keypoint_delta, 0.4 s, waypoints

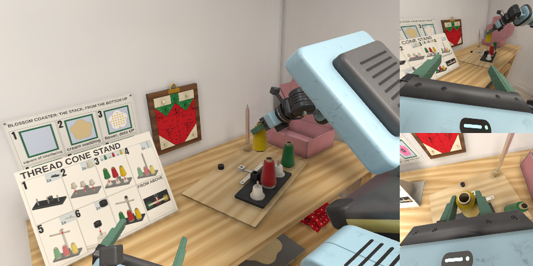R 188 399 913, -50 64 58, 75 0 66, 42. L -119 367 380, 17 7 98, 95 27 -18, 110. Base. Camera 633, -3 40 92, 100 8 0

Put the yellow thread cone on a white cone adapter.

R588513484507501505492501493 L500500500500500500500500500 B500500500
